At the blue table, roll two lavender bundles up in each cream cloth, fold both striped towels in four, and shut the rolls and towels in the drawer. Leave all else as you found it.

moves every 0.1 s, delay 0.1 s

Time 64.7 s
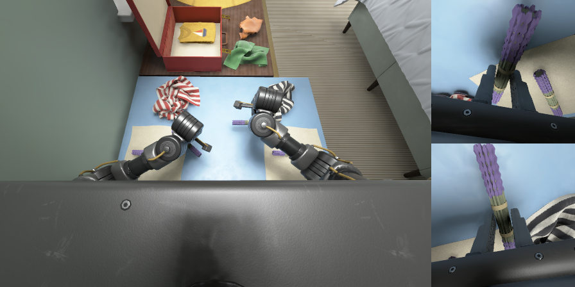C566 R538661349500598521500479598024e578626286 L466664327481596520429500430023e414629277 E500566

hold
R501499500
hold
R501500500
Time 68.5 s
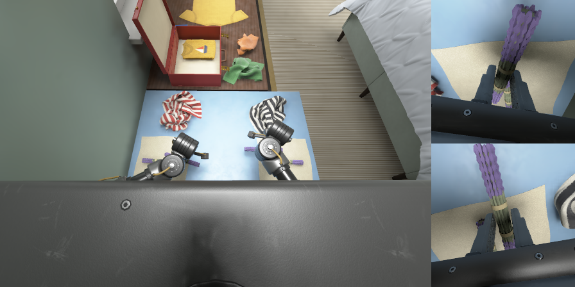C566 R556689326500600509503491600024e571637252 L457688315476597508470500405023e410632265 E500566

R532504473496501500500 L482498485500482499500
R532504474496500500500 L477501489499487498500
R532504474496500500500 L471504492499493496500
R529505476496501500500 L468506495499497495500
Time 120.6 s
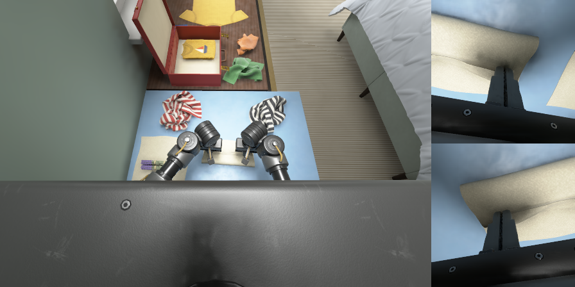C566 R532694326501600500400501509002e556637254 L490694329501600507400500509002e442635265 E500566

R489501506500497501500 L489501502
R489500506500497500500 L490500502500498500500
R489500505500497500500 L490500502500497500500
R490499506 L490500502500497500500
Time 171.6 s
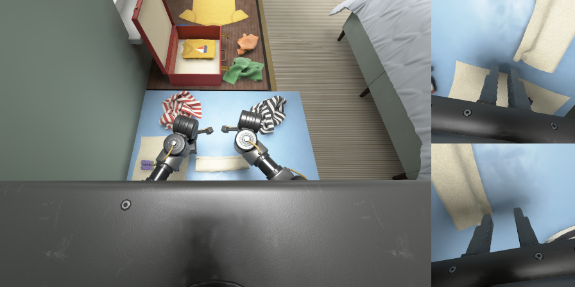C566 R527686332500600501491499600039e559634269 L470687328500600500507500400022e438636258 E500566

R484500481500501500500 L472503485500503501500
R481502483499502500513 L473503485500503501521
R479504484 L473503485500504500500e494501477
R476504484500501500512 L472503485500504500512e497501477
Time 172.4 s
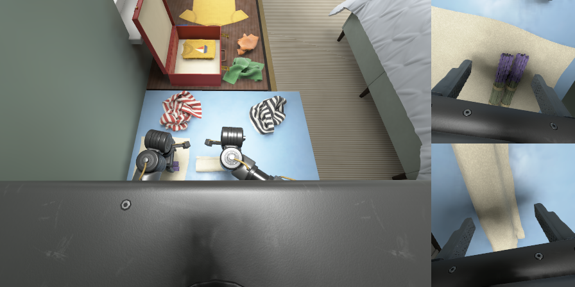C566 R510688318500600501494499600089e557635265 L447689315501600500498500400090e432638240 E500566

R485503490 L484502491
L493501496
hold
hold
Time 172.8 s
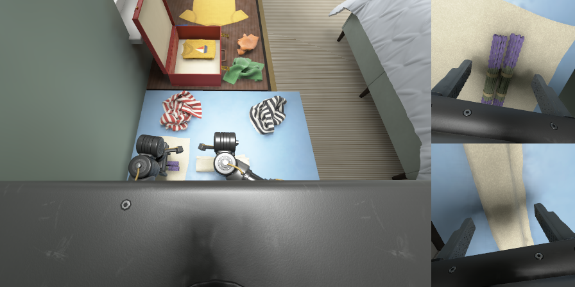C566 R505689315500600500494500600089e554635263 L442690312500600501496501400090e431638235 E500566

hold
hold
hold
hold
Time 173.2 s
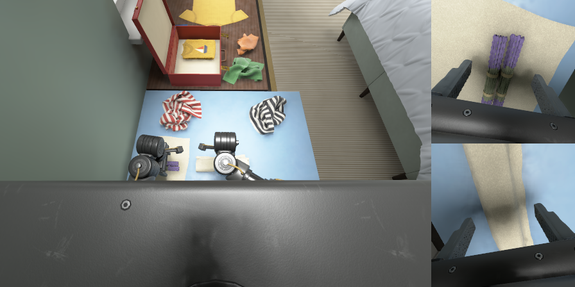C566 R505689315500600500494500600089e554635263 L442690312500600500496500400090e431638235 E500566

R500500500
hold
L499499500
hold
L500500500
R500503500 L501505500
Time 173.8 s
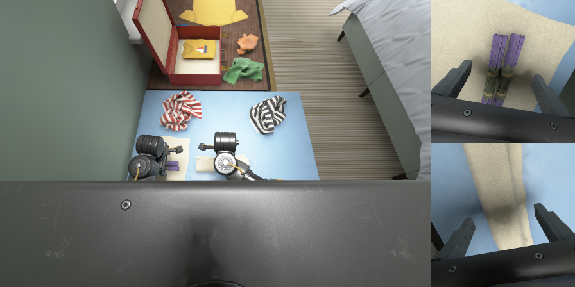C566 R505689315500600500494500600089e554635263 L441690312500600501496500400090e431638235 E500566

R500507500 L500512500
R500511499 L500517500
R500513498 L500519500
R500513499 L500516501
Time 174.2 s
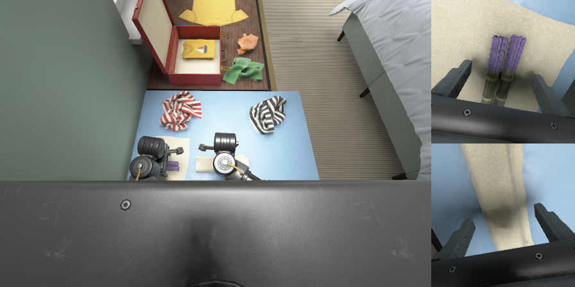C566 R505692315499600500494500600089e551635261 L441694312500600500496500400090e430638235 E500566

R500512500 L500510500
R500512499 L500506500
R500513499 L500504500
R500510499500501500497 L500504500
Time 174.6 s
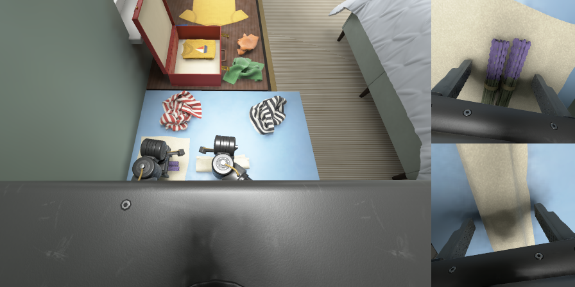C566 R505698314500600500494500600089e546635256 L441699312500600500496500400090e430638235 E500566

R500505499500500499496 L500504500
R500501500 L500503500
R500500500500500500497 L500502500
hold
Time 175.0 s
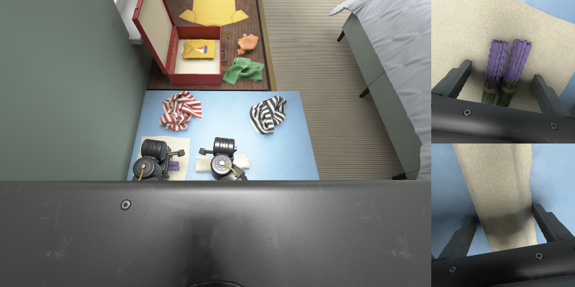C566 R505700314500600500494500600085e545635255 L441700312500600500496500400090e431638236 E500566

R500500500500500500497
R500500500
R500500500500500500497
hold
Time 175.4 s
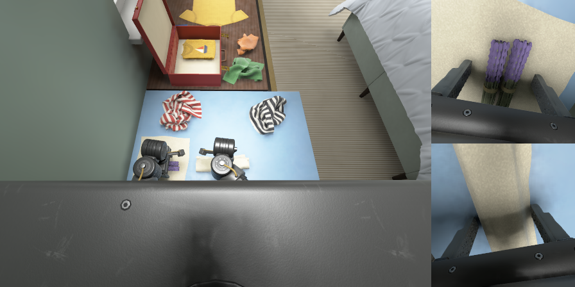C566 R505700314500600500494500600079e545635255 L441700312500600500496500400090e431638236 E500566

R500500500500500500497
hold
R500500500500500500497
hold
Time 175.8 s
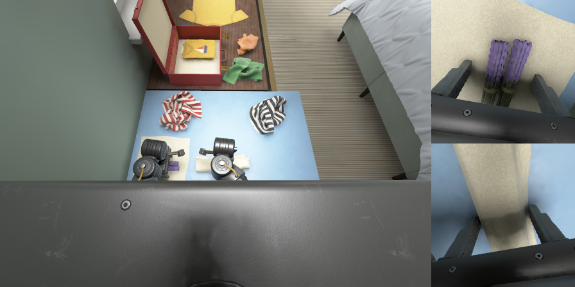C566 R505700314500600500494500600070e545635255 L441700312500600500496500400090e431638236 E500566

R500500500500500500497
hold
R500500500500500500497
hold
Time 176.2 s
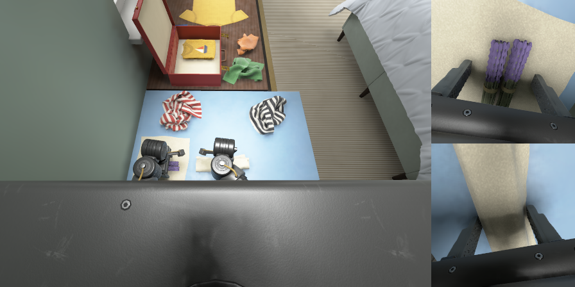C566 R505700314500600500494500600067e545635255 L441700312500600500496500400090e431638236 E500566

R500500500500500500497
hold
R500500500500500500497
hold
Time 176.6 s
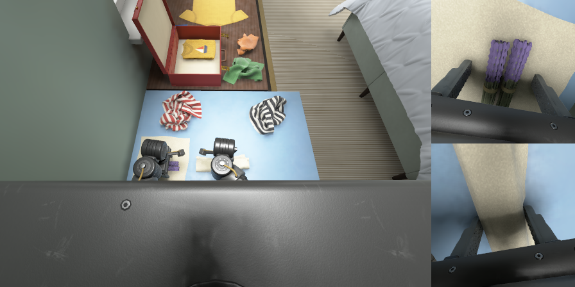C566 R505700314500600500494500600058e545635255 L441700312500600500496500400090e431638236 E500566

hold
R500500500500500500497
hold
R500500500500500500497
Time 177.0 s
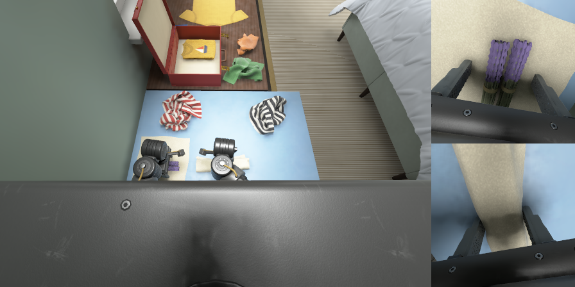C566 R505700314500600500494500600056e545635255 L441700312500600500496500400090e431638236 E500566

hold
R500500500500500500497
hold
hold
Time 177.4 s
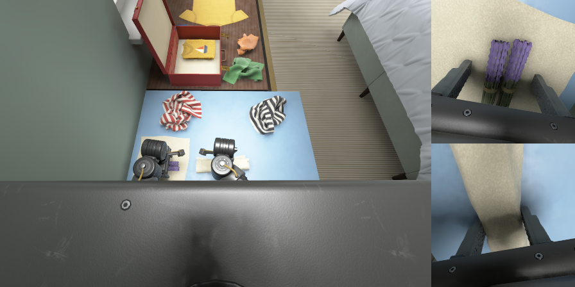C566 R505700314500600500494500600051e545635255 L441700312500600500496500400090e431638236 E500566

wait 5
R500500499
hold
R500500500
hold
hold
hold
hold
R504496500
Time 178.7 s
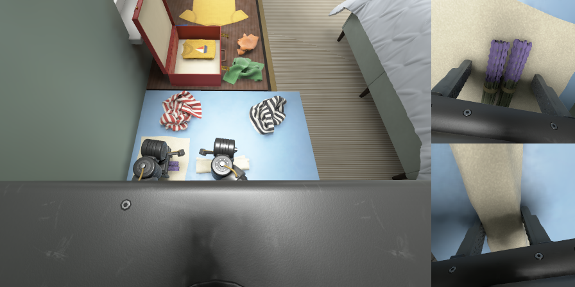C566 R505700313500600500494500600051e545636255 L441700312500600500496500400090e431638236 E500566

R509492500
R513490500
R515490500500499500500
R522494501500493500500
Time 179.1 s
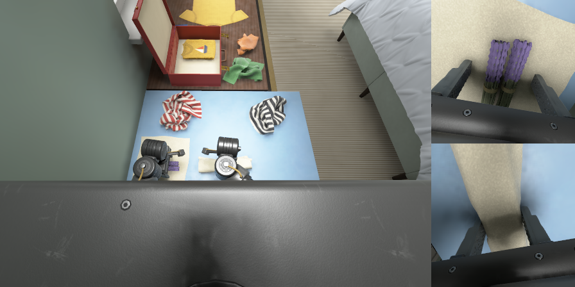C566 R509696313500600501494499600051e552636256 L441700312500600500496500400090e430638236 E500566

R530498502500487500500 L501502500
R535500502499483500500 L505502500
R536500502500482500500 L510502500
R536500502500482500500 L518502500
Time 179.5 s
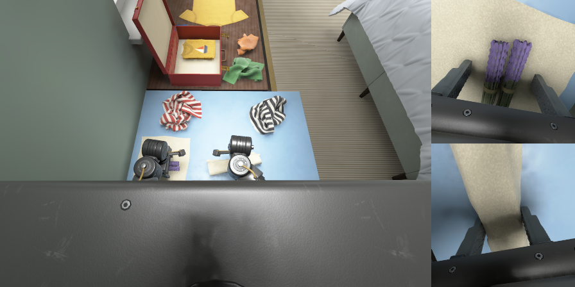C566 R521695314500600500476500597051e558637254 L442700312500600500496500400090e430638236 E500566

R536500502500482500500 L524502500
R536500502500483499500 L526502500
R536500502500483499500 L527502501
R535500502500483500500 L526502501500499499500
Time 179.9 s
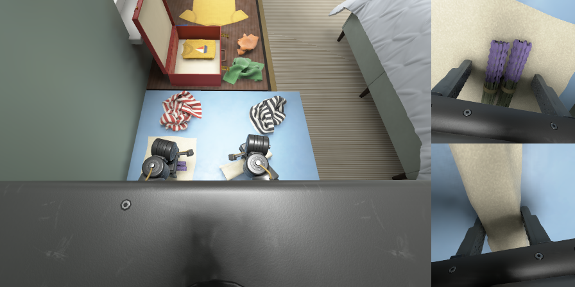C566 R537695315500600500450500586051e565638246 L453700313499600500496500400090e430638239 E500566

R535500503500482500500 L526502500
R535500503500482500500 L527502500
R536500502500482499500 L527502500
R535501502500483499500 L527502501500499500500
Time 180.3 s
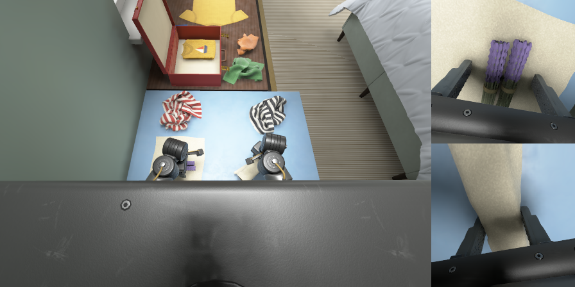C566 R552695316500600500429500571051e566638242 L463700313500600500496500400090e432638242 E500566

R536500503500483500500 L527502501
R536500502500483500500 L528502501
R535500502500482500500 L527502500
R535500502500482499500 L527502500
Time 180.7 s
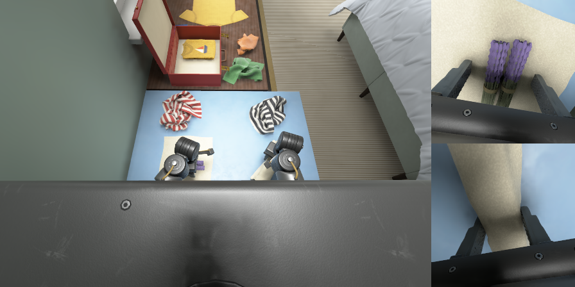C566 R564695316500600500416500554051e565638240 L472700313499600500497500400090e433638246 E500566

R536500503500482499500 L527502500
R536500503500483500500 L527502501500499500500
R536500503500483500500 L527502501
R536500502500483499500 L527502500
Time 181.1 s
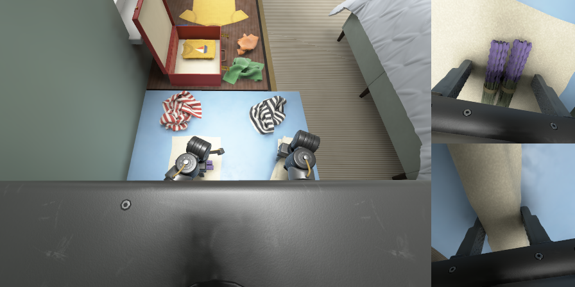C566 R581695317499600500404499528051e563638242 L484700313499600500498500400090e439637252 E500566

R535500502500482499500 L526502500
R535500502501482500500 L527502500500499499500
R534500502500483500500 L526502500
R524503502500490500500 L522502500
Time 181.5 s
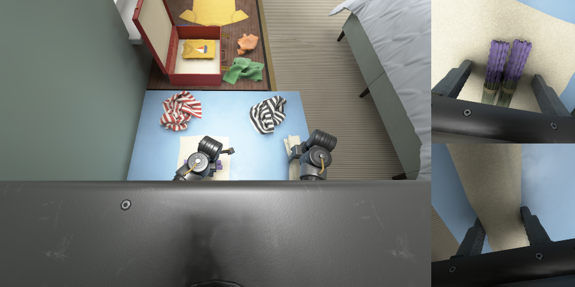C566 R595696318499600500400499504051e564638247 L495700314500600500499500400090e445636255 E500566

R513505501500496499500 L515502500
R506506500 L509502500
R506506500
R506506500
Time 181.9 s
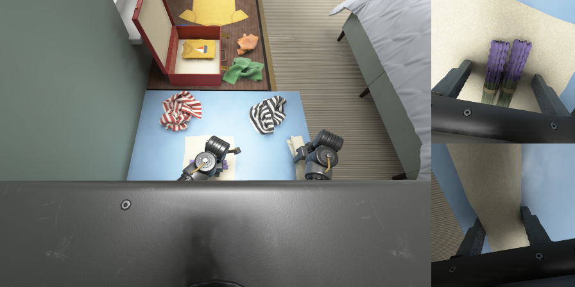C566 R599698318500600500400500500051e565638248 L499700314500600500499500400090e447636257 E500566

R506506500
R504504500 L500502499
hold
hold
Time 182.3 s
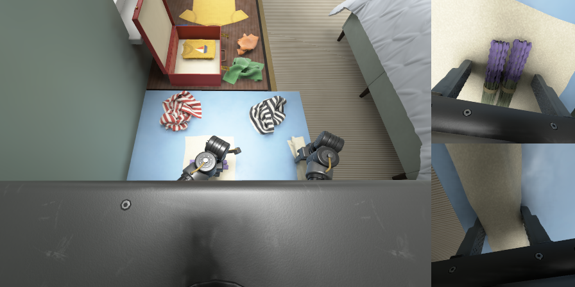C566 R601700318500600500400500500051e565638249 L499700314500600500499500400090e447636257 E500566

hold
hold
R500500500500500500527
hold
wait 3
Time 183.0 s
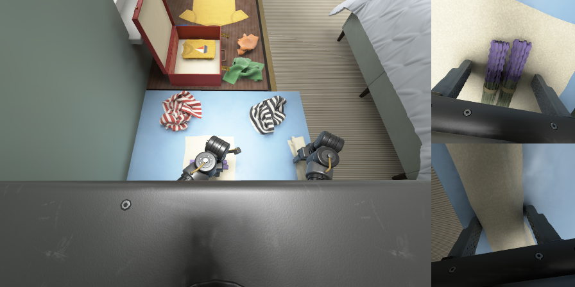C566 R601700318500600500400500500078e565638249 L499700314500600500499500400090e448636257 E500566

hold
R500494500 L497498499
R500483500 L491492499
R500475500 L487486500
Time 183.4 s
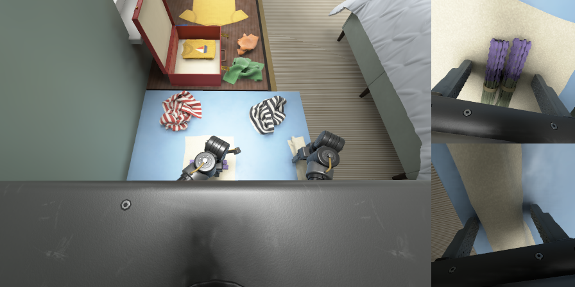C566 R601698318500600500400500500078e565638249 L498700313500600500499500400090e447636256 E500566

R500472500 L486484500
R492478498500505500494 L485484500
R479489494500512500500 L485484500
R468498490500518501492 L484487497500500500492
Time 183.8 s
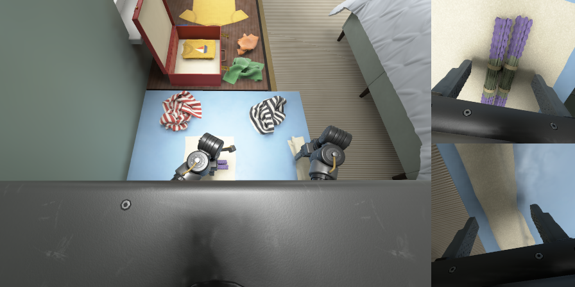C566 R599688318500600501400500505078e566638248 L492693313500600500499500400090e442636255 E500566

R465501488500520501500 L480493490
R464500488500520500492 L477498484
R465500488500520500500 L476500483500500500492
R466501488500520501495 L477500484
